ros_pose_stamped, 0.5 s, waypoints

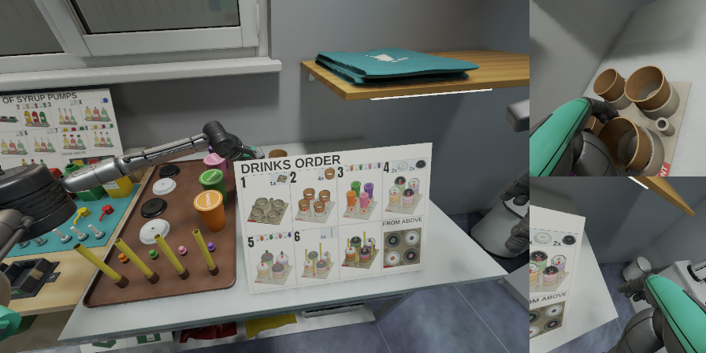R 426 -284 235, 0 0 -100, 89 -46 0, 96, tips 15 -12 123, 21 106 124, 4 106 125, -13 107 122, -28 104 102. L 610 206 78, 3 2 -100, -96 27 -2, 66, tips 15 -6 124, 24 -87 125, 6 -87 126, -10 -41 62, -21 -39 56. Base. Camera 152 24 483, 73 23 -64, 27 -96 -4
right_pose: {position: {x: 0.4260, y: -0.2842, z: 0.2348}, orientation: {x: 0.853, y: 0.521, z: -0.001, w: 0.001}}
right_gripper: {position: 0.0960}
right_thumb: {thumb_x: 0.0150, thumb_y: -0.0120, thumb_z: 0.1231}
right_index: {index_x: 0.0211, index_y: 0.1056, index_z: 0.1242}
right_middle: {middle_x: 0.0040, middle_y: 0.1063, middle_z: 0.1253}
right_ring: {ring_x: -0.0125, ring_y: 0.1067, ring_z: 0.1216}
right_little: {little_x: -0.0281, little_y: 0.1044, little_z: 0.1022}
left_pose: {position: {x: 0.6103, y: 0.2062, z: 0.0775}, orientation: {x: -0.603, y: 0.798, z: -0.001, w: 0.017}}
left_gripper: {position: 0.0660}
left_thumb: {thumb_x: 0.0149, thumb_y: -0.0063, thumb_z: 0.1243}
left_index: {index_x: 0.0240, index_y: -0.0875, index_z: 0.1254}
left_middle: {middle_x: 0.0058, middle_y: -0.0870, middle_z: 0.1256}
left_ring: {ring_x: -0.0097, ring_y: -0.0408, ring_z: 0.0622}
left_little: {little_x: -0.0214, little_y: -0.0395, little_z: 0.0564}
base: {forward: 0.0000, left: 0.0000, turn_left: 0.000}

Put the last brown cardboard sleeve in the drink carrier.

right_pose: {position: {x: 0.4260, y: -0.2842, z: 0.2349}, orientation: {x: 0.853, y: 0.521, z: -0.001, w: 0.001}}
left_pose: {position: {x: 0.6107, y: 0.2062, z: 0.0702}, orientation: {x: -0.602, y: 0.798, z: -0.003, w: 0.017}}
left_gripper: {position: 0.0654}
left_thumb: {thumb_x: 0.0144, thumb_y: -0.0058, thumb_z: 0.1243}
left_index: {index_x: 0.0239, index_y: -0.0870, index_z: 0.1255}
left_ring: {ring_x: -0.0098, ring_y: -0.0412, ring_z: 0.0627}
left_little: {little_x: -0.0206, little_y: -0.0395, little_z: 0.0569}
base: {forward: 0.0002, left: -0.0001, turn_left: 0.000}
